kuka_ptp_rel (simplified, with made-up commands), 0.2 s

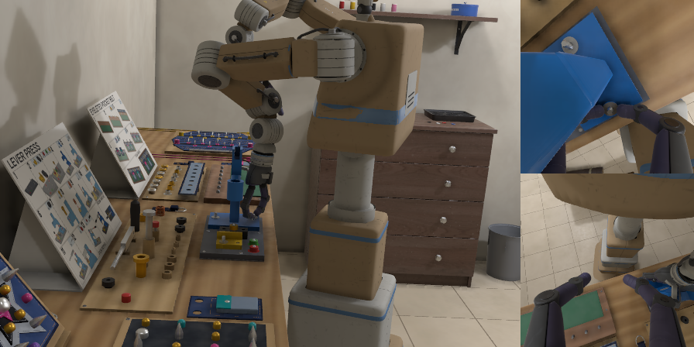R joints 118 1 -111 92 -70 58 90, 256 -81 280, -51 -2 -86, -1 100 -1, 47, tips 0 -33 146, 0 32 146. L joints 86 -1 -124 117 -66 -23 -74, 241 125 27, 9 5 -99, -17 -98 -7, 15, tips 0 20 130, 0 -12 131. Torso joints 602. Base. Camera -293 1686 562, 31 -92 -24, -94 -33 5

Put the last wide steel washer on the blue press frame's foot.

R: GRIP(47.7)
L: PTP_REL {A1 -0.62, A2 0.05, A3 -0.44, A4 -0.77, A5 0.44, A6 -0.43, A7 -0.75}
L: GRIP(0.8)
